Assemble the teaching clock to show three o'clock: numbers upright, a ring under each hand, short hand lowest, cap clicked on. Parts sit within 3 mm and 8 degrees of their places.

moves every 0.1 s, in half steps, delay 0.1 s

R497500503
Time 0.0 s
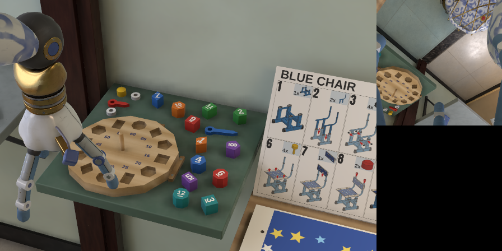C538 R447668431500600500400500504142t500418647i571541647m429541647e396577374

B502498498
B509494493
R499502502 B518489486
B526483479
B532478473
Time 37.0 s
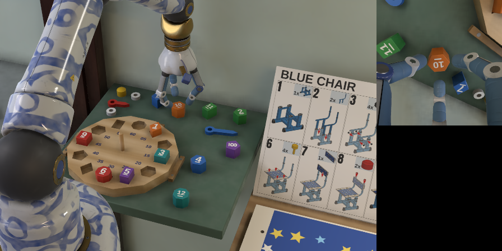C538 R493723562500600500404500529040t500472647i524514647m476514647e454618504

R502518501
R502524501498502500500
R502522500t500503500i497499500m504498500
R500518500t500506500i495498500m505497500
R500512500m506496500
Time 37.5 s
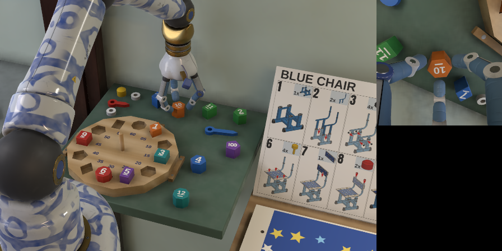C538 R493727563500600499404500529039t500473647i524514647m476514647e455621505

R500506500t500506500i496497500m506496499
Rt500506500i496497500m506496499
Rt500502499i498498499m503498498
Rt500505498i494496497m507496497
hold
Ri494497497
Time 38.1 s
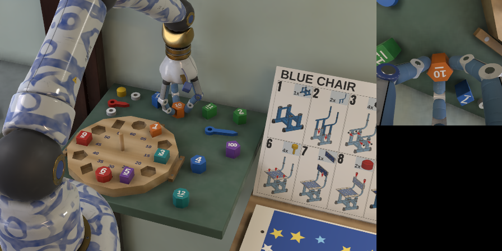C538 R493729563500600500404500529028t500479647i520511647m482511647e455622506

R500496500t500503498i496498498m505497498
R500486500
R495472497500502500500
R479458489500508500500
R458454480500516500500
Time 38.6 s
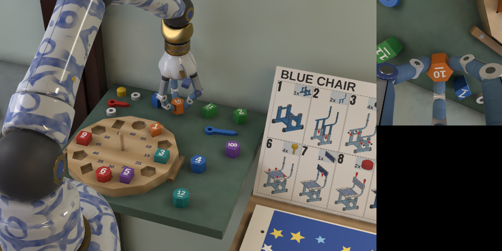C538 R492725562500600500405500531028t500478646i520511646m482511647e454620505

R432468467500528500500
R409488457500538500500e428450477
R400498453498542500500t500504499i495498499
R397498451498544500500t500505498i494497498m506497497
R397500449498544500500
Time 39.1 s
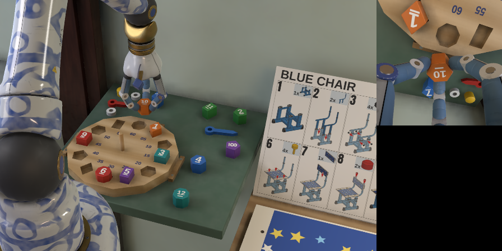C538 R470719552500600500419500559028t500478646i520512646m482511647e439607498

R395500450498542500500
R411500456498536500500
R432502467498528500500
R460506481499518502500
R482508492499508502500
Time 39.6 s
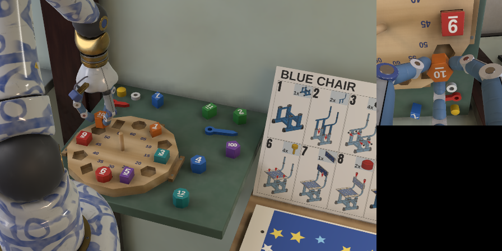C538 R447720541501600500443500582027t500479646i520512647m482511647e423598489

R495506497t500503499i496498498m505497498
hold
R500500500
hold
hold
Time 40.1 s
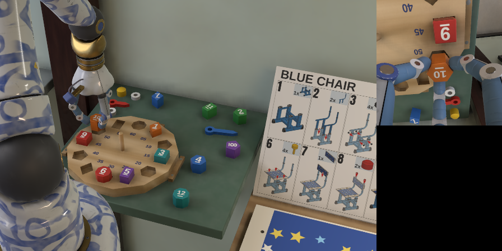C538 R446721540500600500444500583028t500479646i520512646m482511647e422599489

R502502500
R502506500502498500500
R502510500
R500514500
R500514500
R500512500t500502499i497498499m503498499
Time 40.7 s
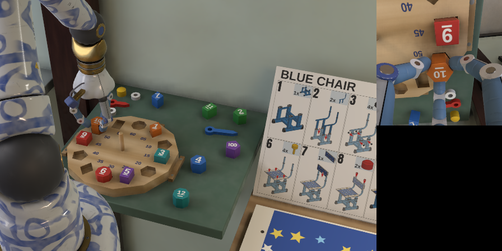C538 R446723540500600500444500583028t500479646i520512646m482511647e423600490

R500508500t500501500i499499500m501499500
R500506500t500499500i501500500m499500500
R500504500t500499500i501501500m499501500
R500504500t500498500i502501500m498501500
Rt500497500i502502500m498501500
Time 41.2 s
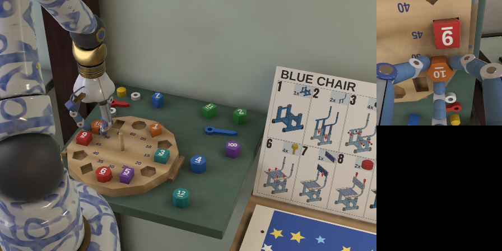C538 R446725540500600500444500583031t500477647i521512647m480511647e423601492

Rt500495500i504502500m495503500
Ri503501500
Ri502501500
R500496500
R500484500
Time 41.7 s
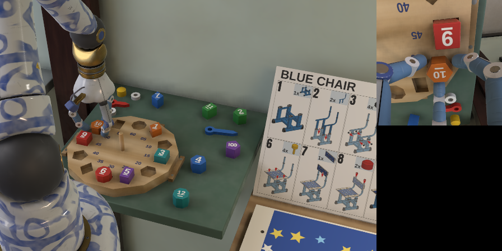C538 R446726540500600500444500583040t500472647i524514647m476514647e423601492

R502472501t500501500i499500500m501500500e491488488
R508462506500504500500
R519458518500510500500
R540472537502520500500
R561488557504530499500
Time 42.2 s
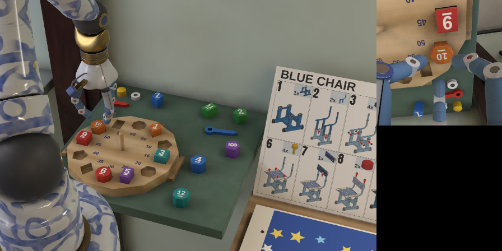C538 R449717543500600501448499586039t500473647i524514647m476514647e422598489

R576498572504538499500
R583500576504542499500
R583502578506542500500
R581504577506540500500e536562547
R569512563506534500500
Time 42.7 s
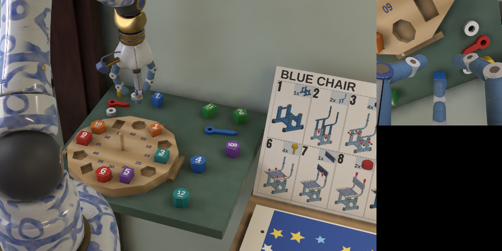C538 R470717563501600504482496598039t500473647i524514647m476514647e430610501

R549524548506524500500
R529528526504514499500
R511524512
R501512504502502500500
hold
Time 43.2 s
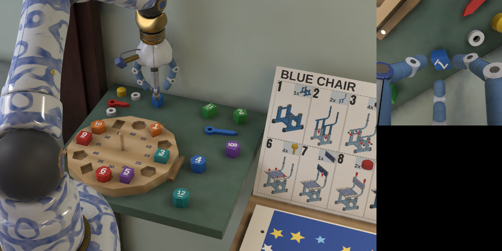C538 R479722572502600506498494600039t500473647i524514647m476514647e437622508

hold
hold
R502508500
R502518501502500500500
R502522501
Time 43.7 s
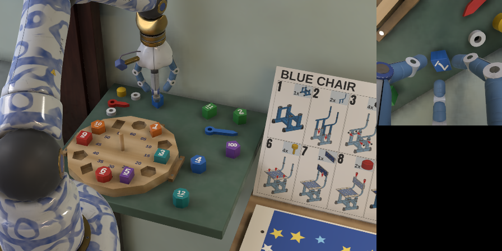C538 R480724572502600506498494600039t500473647i524514647m476514647e437622508

R500522502t500503500i498498500m503498500
R500518500t500505500i496497500m505497500
R500514500t500505500
Rt500505500i496497500m505497500
Rt500505500i496498500m505497500
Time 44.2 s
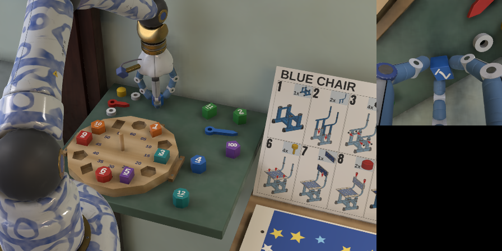C538 R480729572502600507498493600030t500478647i520512647m481512647e438625510

Rt500500499i498499500m502498500
Rt500503498i496498498m505497497
Rt500504498i494496497m506496496
hold
R500498500m505497498
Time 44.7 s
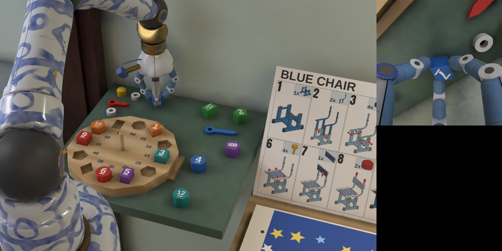C538 R480729572503600507498493600026t500479646i519511647m482510646e438625510

R500486500
R500468498
R499444496
R496428491
R484436469500504500500e472450472
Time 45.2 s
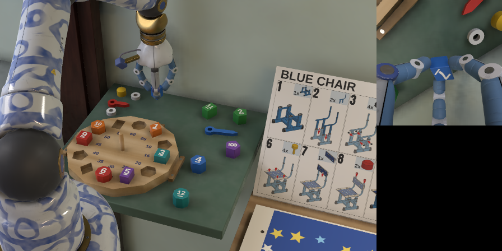C538 R480720572503600507498493600026t500479646i519511647m482510646e437621508

R470454446498508500500
R457476426498512500500
R448492408500516500500
R444500399500516500500
R443500397498516500500
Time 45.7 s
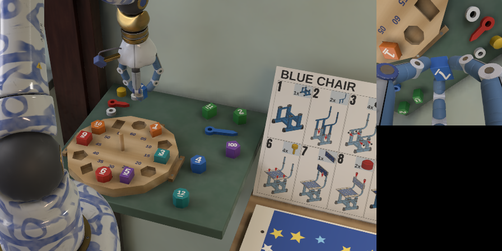C538 R469711553503600508508492599026t500479646i519511647m482510647e428605496

R443500397498516500500e462450437
R441502395498516500500
R442502397498516500500
R446502398498516500500
R446504400498516500500
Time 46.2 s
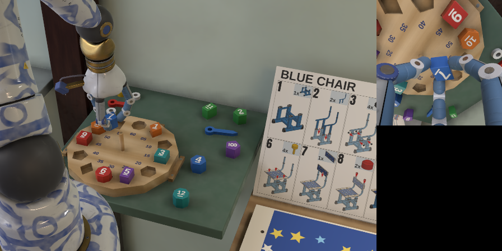C538 R454712526504600508523491597026t500479646i519511647m482510647e419590478

R448510406498514500500
R459526426498510500500
R472540447498508500500
R485538473
R496526491
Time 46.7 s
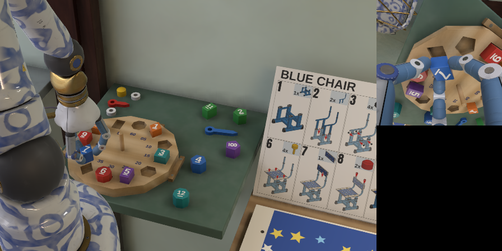C538 R443718506505600507533492594026t500479646i519511647m482510647e418584467

R500514500
hold
R500500500
hold
hold
R500502500497500503500e490506509
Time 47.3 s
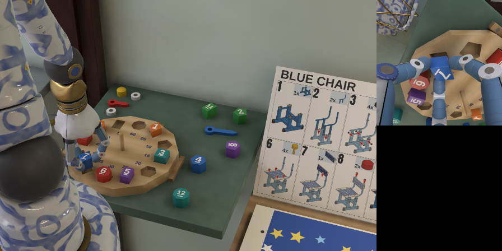C538 R442721505505600507533492594026t500479646i519511647m482510647e419586470

R500506500493500504500e489510515
R500510502
R500512500
R500512500t500505498i495496497m505498498
R500512500t500504499i497497498m503499499
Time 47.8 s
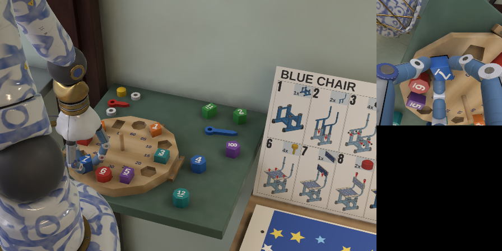C538 R442723505503600504533496594026t500479646i519511646m482510647e418588473

R500510500t500501500i499499500m501499500
R500508500t500499500i500501500m499500500
Rt500498500i501501500m499500500
R500502500t500498500i502501500m498501500
Rt500497500i502501500m498501500
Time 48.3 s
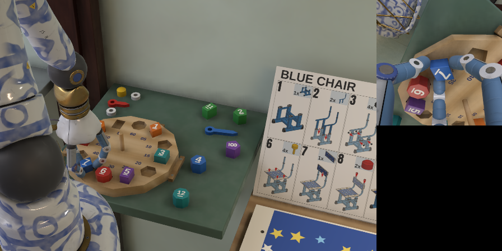C538 R442725505503600504533496594030t500477647i521512647m481511647e419589476

Rt500496500i503502500m496502500
Rt500495500
hold
Rt500497500
R502488500
R502474500t500498500i501500500m498501500
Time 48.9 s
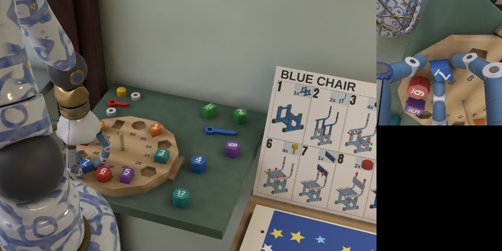C538 R442725505503600504533496594038t500472646i524513647m477513647e419589476

R517464502500502500500t500499500
R540458504498502500500t500501500
R570470507498504500500i500501500
R595488509498506500500
R610498512498506500500
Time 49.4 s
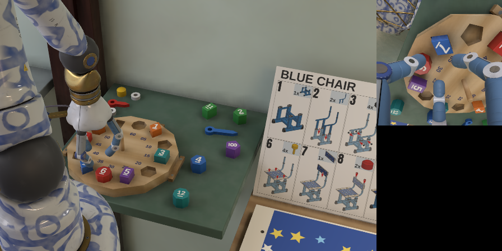C538 R451717506502600503534496594040t500472646i524514647m476514647e421585470

R614500513498504500500e549522548
R616500512498504500500e549526548
R614500513498506500500e554528544
R614500513500506500500e558532541
R612500511500506500500
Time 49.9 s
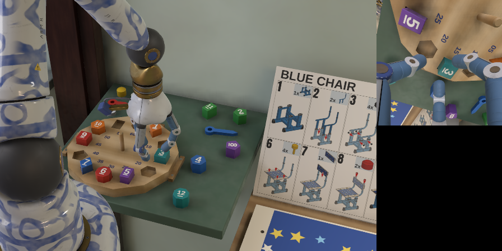C538 R481717509501600501539499592040t500472646i524514647m476514647e435591482

R595510509
R572524507500504500500
R540528504
R517524502
R502514501
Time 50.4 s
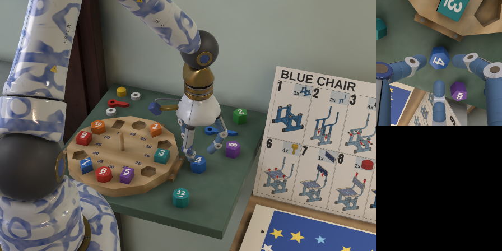C538 R503721511499600500543500590040t500472646i524514647m475514647e449600491

hold
hold
hold
hold
R498508500
R498516499
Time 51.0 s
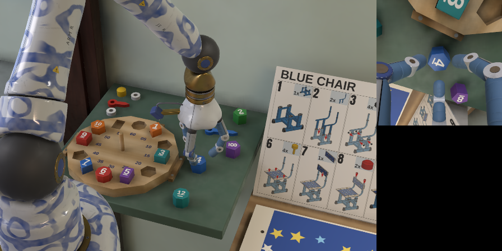C538 R504723511500600500543500590040t500472646i524514647m475514647e450601492

R498520499
R498522499t500502500i498498500m503498500
R500518500t500505500i496497500m505497500
R500512500i496497500
Rt500505500i496497500m505497500
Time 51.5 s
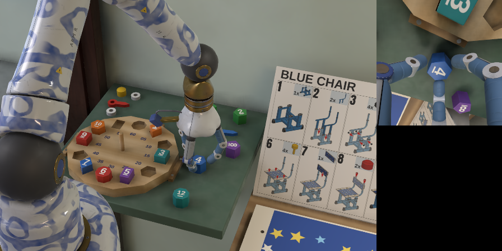C538 R503728511500600500543500590036t500474646i523513647m477513647e452604494

Rt500505500i495498500m505497500
Rt500505500i495498500m505497500
Rt500502499i496498498m504498498
Rt500504498i494496497m507496496
hold
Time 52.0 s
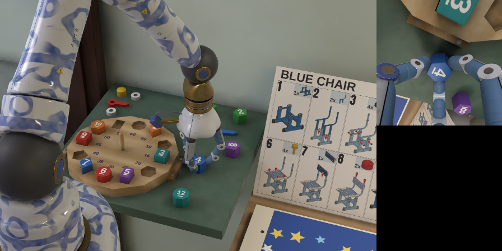C538 R503728511500600500543500590028t500478647i519511648m481511648e453604494

R500498500m506497497
R500486500
R500472500
R496450499
R486436495498500500500e461468477
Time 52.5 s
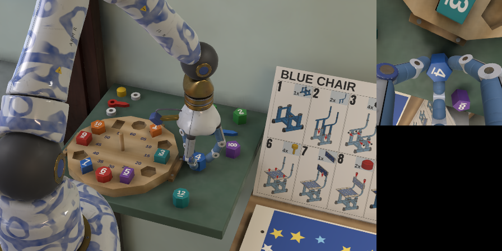C538 R503725511500600500543500590027t500478647i519511647m481510647e451602493

R462446489
R438470482
R417486473
R404498472500502500500
R416514476
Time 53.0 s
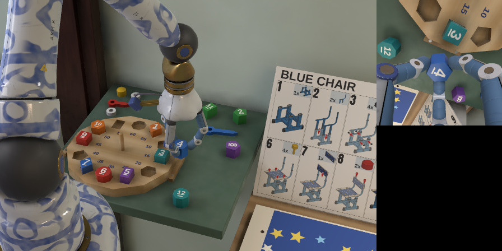C538 R491714507500600500543500590027t500478647i519511647m481510647e440592484

R440524482
R467526490
R486522495
R498514499
hold
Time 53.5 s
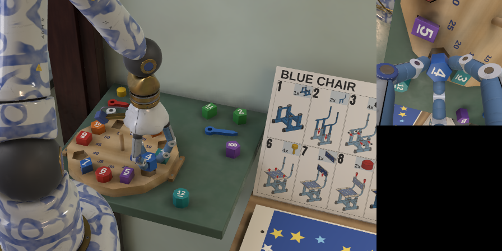C538 R476720503500600500544500590027t500478647i519511647m481510647e435590481

hold
hold
R500502500499500502500
R498506499499500504500
R498510500499502504500
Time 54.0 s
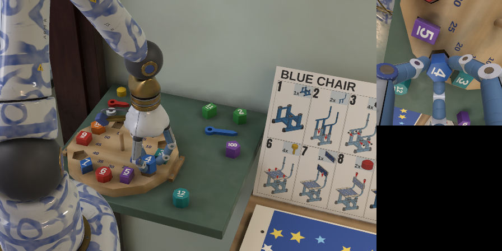C538 R476721503499600499543501590027t500478647i519511647m481510647e436591482

R500512500
R500512500
R500512500t500503498i496498498m504498498
R500510500t500501499i499499499m501499499
R502506500t500499500i501500500m499500500
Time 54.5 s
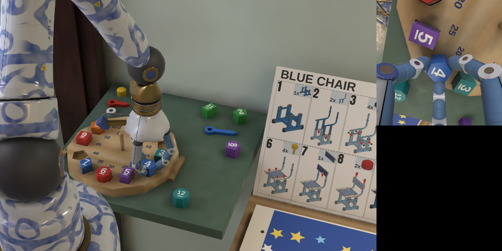C538 R476724503497600499544502590028t500478646i519511647m481511647e438593484

R500504500t500499500i501501500m499501500
R500504500t500498500i502501500m498501500
Rt500497500i502501500m498501500
Rt500496500i504502500m497502500
Ri503502500m497502500
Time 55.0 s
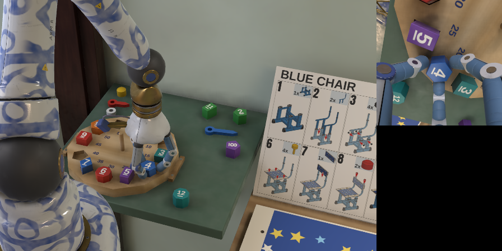C538 R476725503498600499544502590033t500475647i522512647m479512647e438593485

hold
R500496500
R500486498
R500472500t500502500i498499500m501500500e482488486
R507462511500502500500t500503499i495497498m505497498e477488483
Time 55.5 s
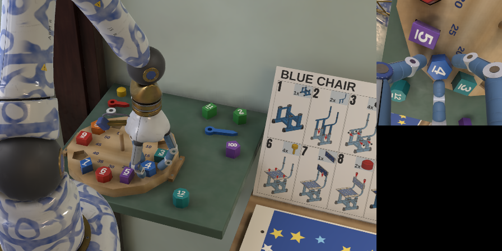C538 R476723503498600499544502590039t500472647i524514647m476513647e438593484

R514460525500504500500t500502500i498499500m501499500e483492490
R530474548501510498500e493510514
R544490571501516498500m499501501e501530539
R553498590502520500500e509544553
R557500597504522499500e515550554
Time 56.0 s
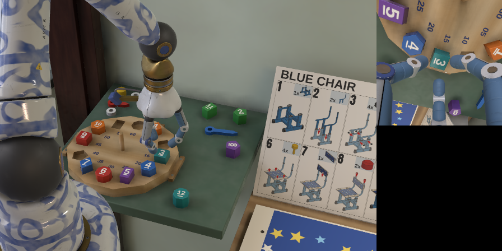C538 R484716516499600500552501585035t500475646i522512647m478512647e435594486

R559500599505522497500e519554553
R559500599505522497500e523556550
R559500599506524499500e530560546
R559502599508524498500e535564543
R556500593508520498500e538562536
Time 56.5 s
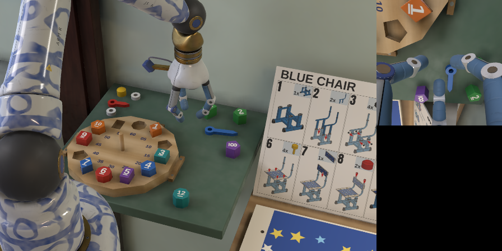C538 R500716542500600503569498572035t500475647i522513647m478513647e441610500

R552502586506518499500
R540514562506514499500
R524526539504510499500
R511526520
R504522507
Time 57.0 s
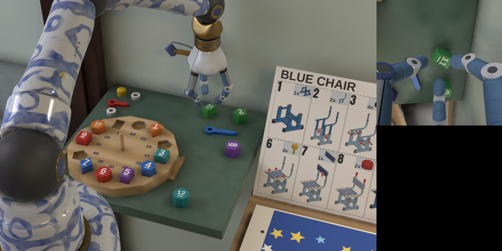C538 R511720560502600505578495562035t500475647i522513647m478513647e450626508

R500512500
hold
R500500500
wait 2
R502506500502500500500
R502516500
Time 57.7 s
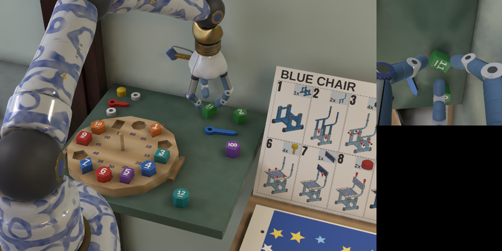C538 R511722560502600506578495562035t500475647i522513647m478513647e451628509

R502522500
R500524500500498498500t500503500i497499500m503498500
R500518500t500505500i495498500m505497500
R500512500500500500500i495497500
R500506500t500505500i495497500m505497500
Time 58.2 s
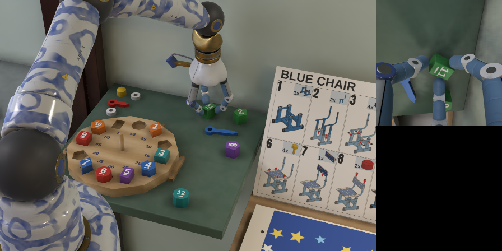C538 R511728560503600507578494563031t500477647i520512647m480512647e452630510

Rt500501500i498499499m502499499
Rt500504498i495497497m506497497
Ri495497497
Rt500504499i494497498m506497498
Rm506497498
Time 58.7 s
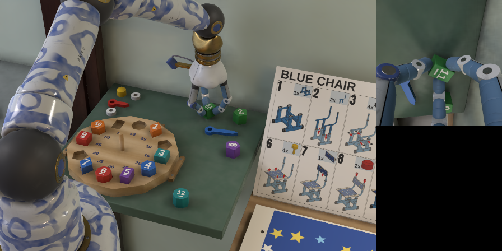C538 R511729560503600507578494562022t500481646i517509646m483509646e452630510

R500496500
R496486499500498500500
R487472497500496500500
R464460488500490500500
R440456482500484500500e449446484
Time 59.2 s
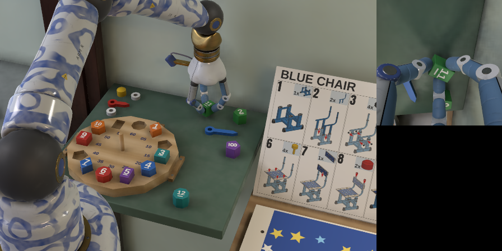C538 R510725560503600507577494564022t500481646i517509646m483509646e451628509

R416470476500476500500
R398488470498470500500
R391498467498470499500
R387500468498470499500
R387500466498468500500e440458465
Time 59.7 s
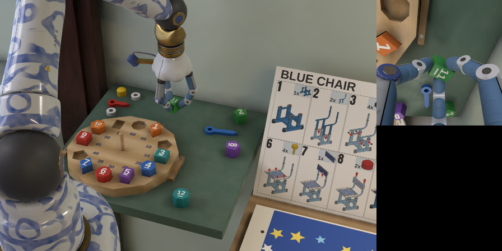C538 R487719553502600508561493579022t500481646i517509646m483509646e435612502

R393500467498470500500e446462464
R404500472498474500500e455470468
R420500477498478500500e465478474
R451506485498486500500e480488486
R476510494500492502500e493498498
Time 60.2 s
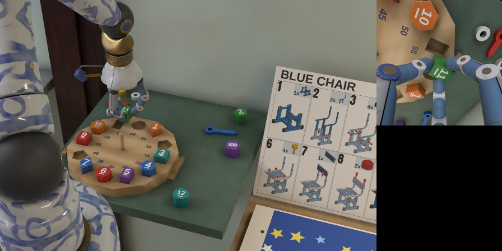C538 R460719545501600507538493592022t500481646i517509646m483509646e421603493

R491508498e498502500
R498502499e500502500
R500498500498500500500
hold
R500500500i493498498
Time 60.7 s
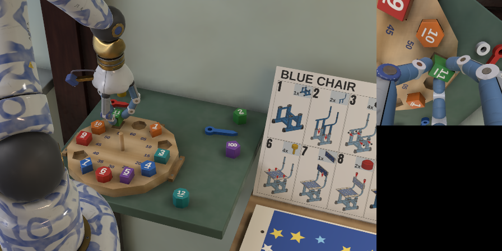C538 R456721544500600507535493593022t500481646i517509646m484509646e420602493

hold
R502502500
R502506501498500500500
R502510501
R500510500
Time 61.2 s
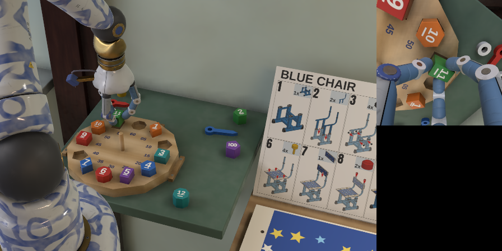C538 R457721544499600506535494594022t500481646i516509647m483509646e420603494

R500512500
R500512500i495498498m505498498
R502510500t500501499i498499499m502499499
R500506500t500499500i501500500m499500500
R500504500t500498500i501501500m499501500
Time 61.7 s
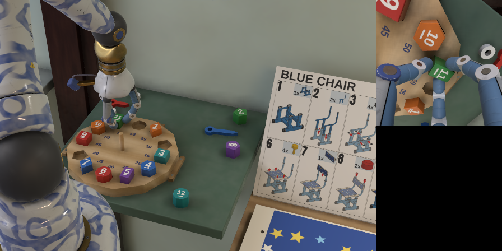C538 R457725545499600506535495594022t500481646i516509647m483509647e421605495

R500502500t500498500i502501500m498501500
Rt500497500i502502500m498502500
Rt500496500i503502500m497502500
Ri503502500
hold
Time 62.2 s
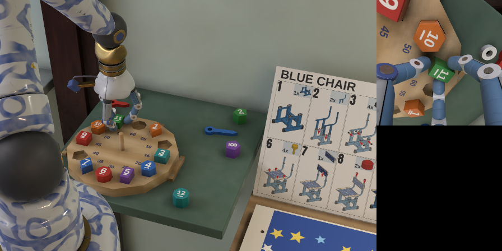C538 R457725545499600506535495594029t500478646i519511647m480511647e421605496

R500498500m499501500
R501486498
R504470493t500497500i502501500m498502500
R515444476500498500500t500495500i504502500m496503500
R528426456498496500500t500496500
